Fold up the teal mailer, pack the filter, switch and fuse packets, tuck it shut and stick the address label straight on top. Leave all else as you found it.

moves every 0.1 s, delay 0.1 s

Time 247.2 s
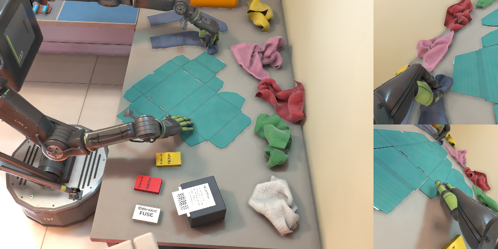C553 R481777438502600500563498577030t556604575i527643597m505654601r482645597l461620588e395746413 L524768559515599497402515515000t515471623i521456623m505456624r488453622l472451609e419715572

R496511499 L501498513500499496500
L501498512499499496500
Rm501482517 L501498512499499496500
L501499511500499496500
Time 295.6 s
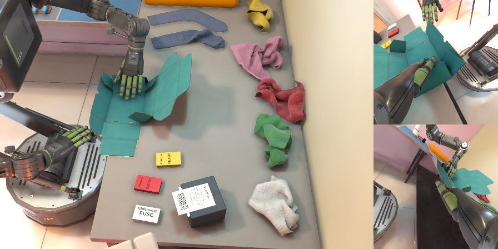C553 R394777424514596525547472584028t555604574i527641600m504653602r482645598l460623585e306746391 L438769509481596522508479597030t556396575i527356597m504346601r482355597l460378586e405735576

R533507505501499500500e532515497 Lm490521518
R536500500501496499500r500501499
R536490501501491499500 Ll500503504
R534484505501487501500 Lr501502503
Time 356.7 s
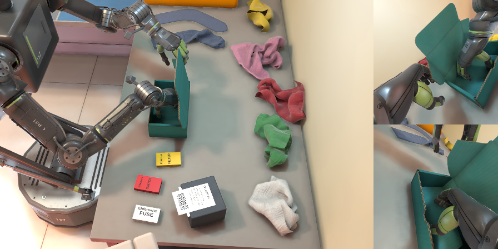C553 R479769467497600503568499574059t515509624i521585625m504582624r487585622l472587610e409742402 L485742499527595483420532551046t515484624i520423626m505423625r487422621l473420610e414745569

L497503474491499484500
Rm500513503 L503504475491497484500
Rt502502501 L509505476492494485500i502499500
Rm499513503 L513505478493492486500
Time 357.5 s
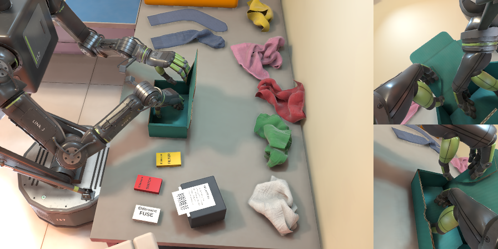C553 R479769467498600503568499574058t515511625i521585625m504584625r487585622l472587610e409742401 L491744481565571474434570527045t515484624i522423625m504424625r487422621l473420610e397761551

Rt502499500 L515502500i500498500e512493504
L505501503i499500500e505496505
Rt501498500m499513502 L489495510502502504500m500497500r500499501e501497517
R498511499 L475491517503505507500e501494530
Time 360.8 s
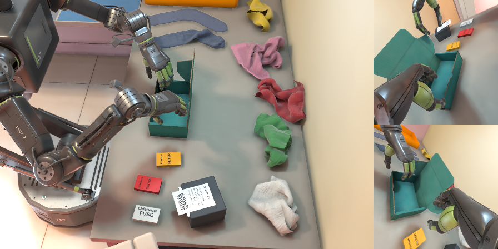C553 R483726426512599511572484567042t515519624i521576625m504577625r487578622l472580609e405724378 L471745479502600495437506578060t515491624i521416625m504416625r487416622l473413610e426737559

R520492500500512500500 L523524473502504504500
R519495504500512500500 L514537485501502502500
R518495507500513499500 L506543495
R517496507499512499500 L501541500
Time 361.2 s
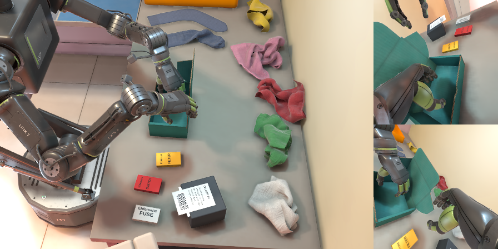C553 R492723424514598510582483555046t515517624i521577625m504577625r487578622l472580609e409722381 L480756466494600500443497582060t515491624i521416625m504416625r487416622l473413610e430734546

R510497504499507499500 L499534502499500499500
L499526502
L499514501
hold
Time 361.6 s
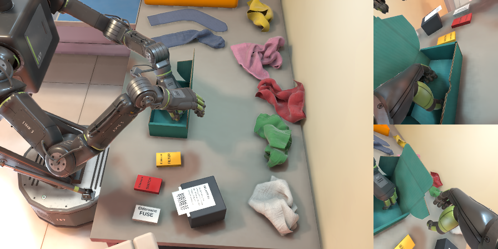C553 R497722425516598508587482545046t515517624i521577625m504577625r487578622l472580609e412721383 L481769465496600498443500582058t515491624i521417625m504418624r487416622l473413610e426740546

Lm500497502
Lm501497502
R501499501 Lm501496502
Li500497501
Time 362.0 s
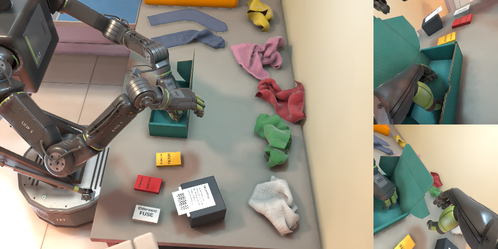C553 R497722425516598508587482545046t515517624i521577625m504577625r487578622l472580609e412721384 L481769465496600497443500582058t515491624i521417625m504418624r487416622l473413610e426740546

R500507501500501500500 Lm500494503
R500521502500502501500
R500532502500503501500 Lt499500501i500496500m500493502
R500537502
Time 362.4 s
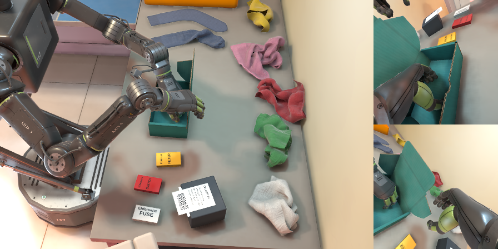C553 R497728425515599508588483544046t515517624i521577625m504577625r487578622l472580609e410725384 L481769465497600497443501582058t515491624i521417626m504418625r487416622l473413610e426740546

R494533501500502500500 Lt499500501
R485524502 Lm501492502
R477514504501501499500
R471507507501500497500 Lm500494502
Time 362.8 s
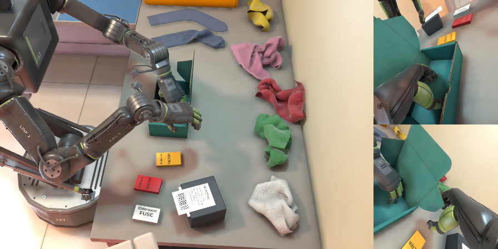C553 R494740426515599507589483541046t515517624i521577625m504577625r487578622l472580609e405730383 L481769465496600498443500582060t515491625i521414626m504418625r487416622l473413610e426740546

R472503512502500494500 Lt500493499i500504500m500499501
R477503519505500490500 Lt500486498i500507499m500501500
R483503525507500487500i501497500 Lt501481497i500510499m500502500
R488502528508500485500i502497500 Lt501485499
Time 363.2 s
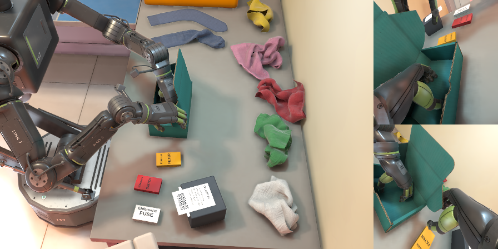C553 R483742430525596511588473539047t515517624i520579625m504577625r487578622l472580609e394736379 L481769465497600498443500582058t515490624i521415625m504419624r487416622l473413610e426740546

R495501529508500484500 Lt501493500i500504500m500498501
R502501528507502483500 Lt500502501i500498501m500495502
R508503525506505483500 Lt500505501i500496501
R512504522506507484500i502503500 Lt500507501i500496501
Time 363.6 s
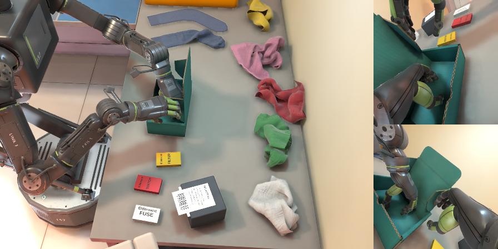C553 R481743440546587520580450533045t515516624i521575625m504577625r487578622l472580609e385746384 L480769465496600498443500582041t516479623i521423625m504422624r487416622l473413610e426740546

R516505519505509486500 Lt500508501i500495501m500495501
R521505516504511488500i501503500 Lt500509501m500494501
R523504512502509491500i500503500 Li500494501
R523503506501505496500 L498512503t500509500
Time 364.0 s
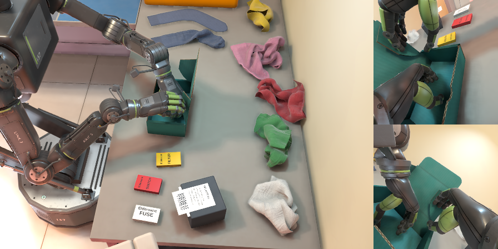C553 R488744448565574519571432519045t515516624i522577625m504576625r487578622l472580609e381759401 L480769465496600497443500582043t515480624i521423625m504421624r487416622l473413610e426740546

R518502501500502499500i499500500
R510501500m500502501 Lt500507501i500494500
R494498496499498502500m500503501
R475491488498495506500r500503500 Lt499505501
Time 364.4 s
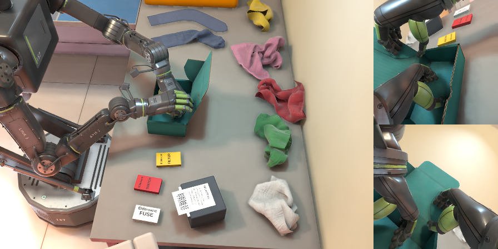C553 R495745449569571516569429515045t515516624i522578625m504576625r487576621l472580609e383760407 L481769465497600497443501582050t516485624i521422625m504419624r487416622l473413610e426740546

R465487480497493511500 L498512502502500502500
R466488476496494515500m499502500 L498512503
R472489475494495517500m500500499r500499500
R476490475494496518500r500499500
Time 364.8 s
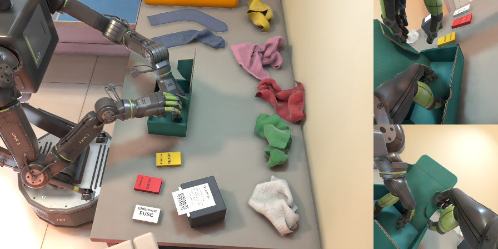C553 R482741442558580518576440523046t515516624i521577625m504579626r487579621l472580609e380753391 L480769465496600498443500582055t516488624i521417625m504419624r487416622l473413610e426740546

R478490475494496518500m500499500
R480490475494497518500
R485491480495497514500
R493496491
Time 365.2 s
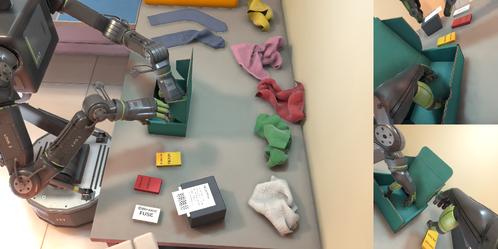C553 R471737431535593513587463532046t515516624i521577625m504578625r487578621l472580609e383740376 L480769465496600498443500582055t515488624i521417625m504419624r487416622l473413610e426740546

R498499499
hold
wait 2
R501500501
R503501502
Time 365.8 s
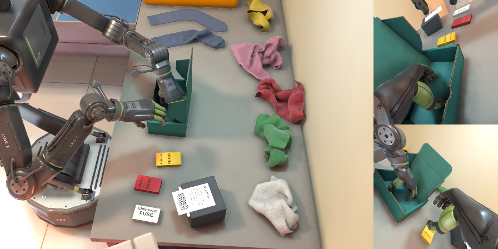C553 R469736428529595512589469534046t515516624i521577625m504578625r487578621l472580609e383737374 L480769465496600498443500582056t515488624i521417625m504419624r487416622l473413610e426740546

hold
R502500502
hold
hold
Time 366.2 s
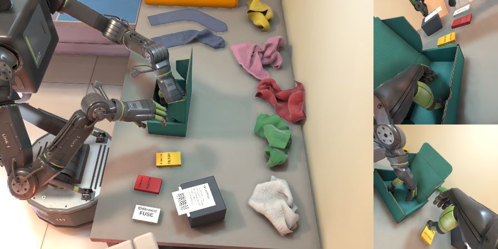C553 R470737429529595512589469534046t515516624i521577625m504578625r487578621l472580609e384738374 L480769465496600498443500582056t515488624i521417625m504419624r487416622l473413610e426740546

R501500500499499500500t500498500i500501500m500501500r500502500l500501500 L498509504
R503504498498493501500t500486500i500513500m500513500r500513500l501510500 L498492504
R505507496497487502500t500486500i500514500m500514500r500514500l501511500 L499472504
R505508495496484503500t500489500 L500453501t500502500i500499501m500499501
R504508495496483503500l500504499 L497450503i500499500
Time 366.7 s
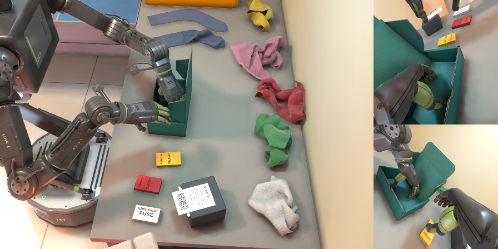C553 R471739427525596512584472546070t515504624i521590625m504590625r487590622l473591609e384735372 L480762466495600499443498582059t515490625i521416625m504416625r487416622l473413610e429736546

R504507495496483502500 L488460514499499498500t500501500
R504508495496483502500 L479472526498497496500
R505508495496483502500 L472483534497496495500
R505508496496483502500 L471488538497497495500
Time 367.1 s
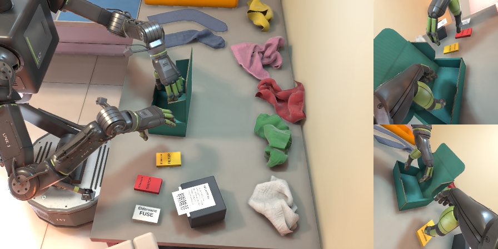C553 R473743425519597512573478565075t515502624i521591625m504592625r487592621l473593608e387732372 L476748471498600497442501581060t515491625i521416625m504415626r487416622l473413610e430735551

R505508495496483502500 L474490541497498495500
R505508494497483502500 L480490544498500496500
R506508494496483503500 L489490547498502498500
R506508495496483503500 L496490549498504499500
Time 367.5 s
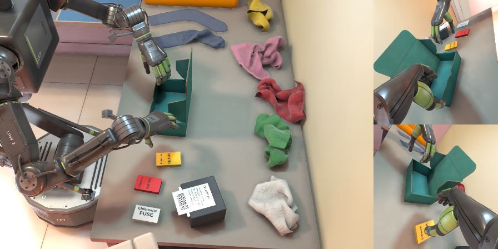C553 R476747422512599511553484584075t515502624i521591625m504592625r487592621l473593608e394730374 L466742490506600493440510579060t515491625i521415625m504415626r487416622l473413610e420738572

R506508495496483502500 L502490550497506499500
R505508495496483502500 L506490550497507499500
R505508495496483502500 L515490547498509499500
R505508494496483502500 L524491544499512499500
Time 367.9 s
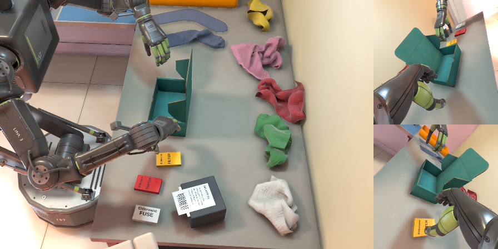C553 R478751420507599508533490594075t515502624i521591625m504592625r487592621l473593608e401728377 L467739508507599488446514583060t515491625i521415625m504415626r487416622l473413610e413735585

R505508494496484502500 L530492542498513499500
R506508494496484502500 L529492539498512499500
R505508494496483502500 L518494524499507499500
R504507495496484502500
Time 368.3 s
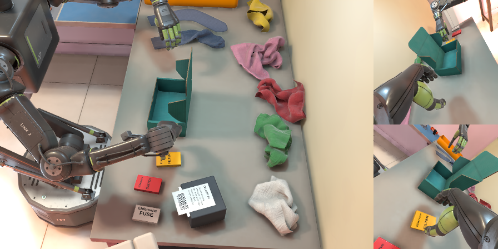C553 R480755417502600504509496600075t515502624i521591625m504592625r487592621l473593608e409724382 L479736526506599484462517591060t515491625i521415625m504415626r487416622l473413610e413729591

R502503497497490502500 L499499500
R500500498
hold
hold
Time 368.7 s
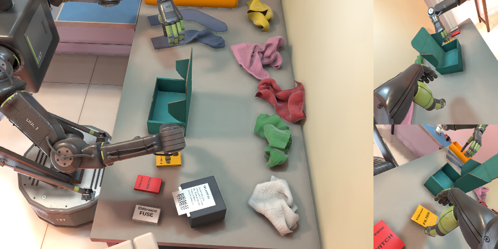C553 R482757415499600500493500600075t515502624i521591625m504592625r487592621l473593608e415721386 L480735528506598484464517592060t515491625i521415625m504415626r487416622l473413610e414728591

hold
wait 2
R497498500
hold
hold
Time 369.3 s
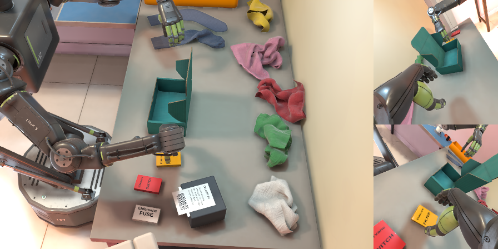C553 R481757415499600500494500600075t515502624i521591625m504592625r487592621l473593608e414721386 L480735528506599484464517592060t515491625i521415625m504415626r487416622l473413610e414728591

hold
R499514499500500499500
R498528498501499499500
R498531498
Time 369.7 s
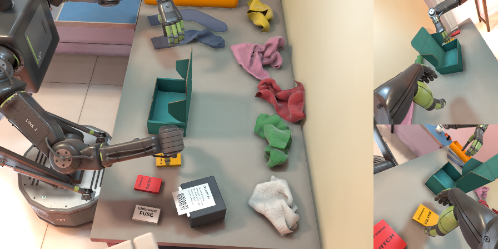C553 R481761415500600500494500600075t515502624i521591625m504592625r487592621l473593608e414722386 L480735528506599484464517592060t515491625i521415625m504415626r487416622l473413610e414728591

R499525500
R499514501
R499504500
hold
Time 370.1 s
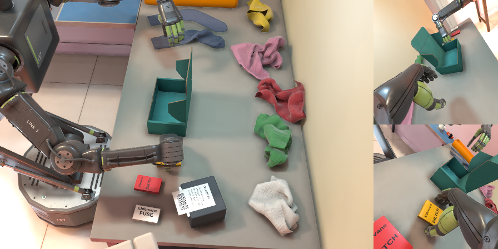C553 R481770415500600501493499600075t515502624i521591625m504592625r487592621l473593608e413726388 L480735528506599484464517592060t515491625i521415625m504415626r487416622l473413610e414728591

hold
Rt500505500i500494500m500495500r500495500l500492502
Rl500491502
Rt500505500i500494500m500495500r500495500
Rt500505500i500494500m500495500r500495500l500496500
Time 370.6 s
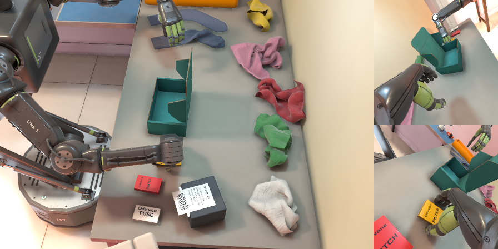C553 R481770415500600501493499600065t515506624i521585625m504587625r487587621l473585610e413726388 L480735528506599484464517592060t515491625i521415625m504415626r487416622l473413610e414728591

Rt500505500i500494500m500495500r500495500l500497500
Rt500505500i500495500m500495500r500495500l500497500
Rt500505500i500495500m500495500r500495500l500496500
Rt500504500i500495500m500495500r500495500
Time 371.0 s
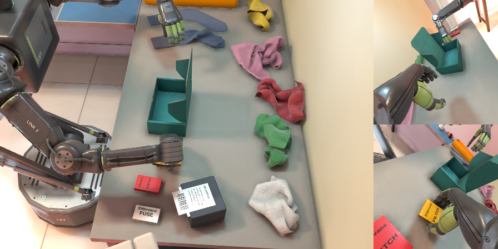C553 R481770415500600501493499600053t515512624i521579625m504581625r487581621l473581610e413726388 L480735528506599484464517592060t515491625i521415625m504415626r487416622l473413610e414728591

Rt500504500i500495500m500495500r500495500l500497500
Rt500499500i500501500m500495500r500495500l500497500
Rm500495500r500495500l500497500
Rm500495500r500495500l500497500
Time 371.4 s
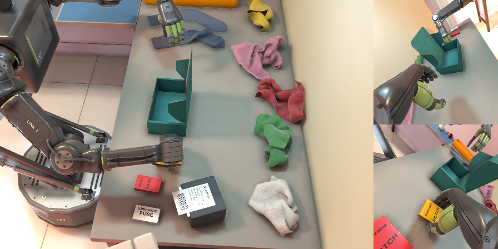C553 R481770415500600501493500600050t515512624i521577625m504576625r487576622l473577610e413726388 L480735528506599484464517592060t515491625i521415625m504415626r487416622l473413610e414728591

Rt500503500i500499500m500500499l500497500
Rt500509500i499496500r501500500
Rt500514499i499494500m500500499r500499500
Rm500497500
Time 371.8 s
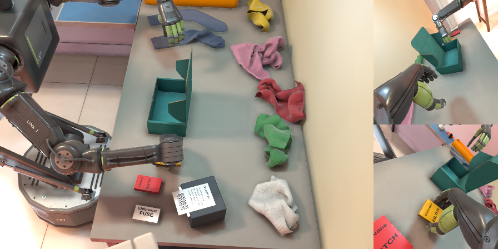C553 R481770415500600500493500600048t516513625i521576625m504576625r488574622l472574610e413726388 L480735528506599484464517592060t515491625i521415625m504415626r487416622l473413610e414728591

Rt500512498i500493499m500495499r500497499l500498500
hold
hold
R499477500m500496500
R499456501500501500500
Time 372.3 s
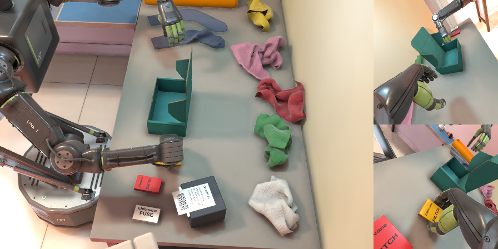C553 R481770415500600501493500600047t516514624i521576625m504575625r487574621l472572610e413726388 L480735528506599484464517592060t515491625i521415625m504415626r487416622l473413610e414728591

R497448502500504500500
R494456505500508500500
R492469507500513500500
R491483509500517500500
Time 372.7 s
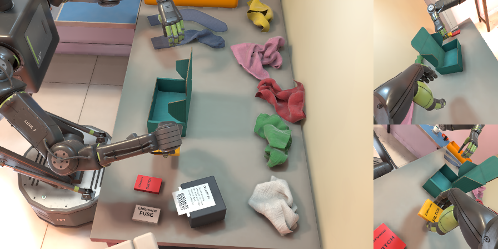C553 R480750416501600500501500600047t516514624i521576625m504575625r487574621l472572610e411722383 L480735528506599484464517592060t515491625i521415625m504415626r487416622l473413610e414728591

R491492510500519500500
R490495511500519500500e483506488
R490497511500519500500
R490498510500519500500
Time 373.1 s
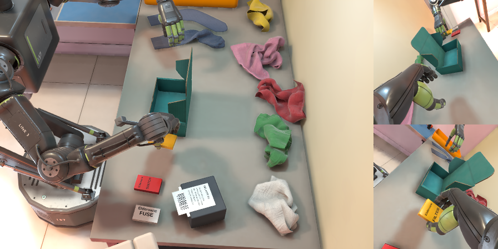C553 R476746420501600500525500597047t516514624i521576625m504575625r487574621l472572610e406724379 L480735528506599484464517592060t515491625i521415625m504415626r487416622l473413610e414728591

R491498510501519500500
R490498510501519500500
R490499511500519500500t499512499r500498500
R491498510500519500500
